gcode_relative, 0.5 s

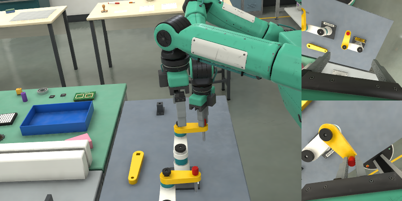R 462 8 172, 0 0 -100, -59 -81 -1, 18. L 567 300 399, 0 0 -100, 0 100 0, 110. Base. Camera 630 1148 888, 1 -88 -47, -99 4 -10

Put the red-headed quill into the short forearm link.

T1 G91 G1 X0.1 Y0.0 Z-0.3 A0.0 B0.2 C-0.4 S57.4
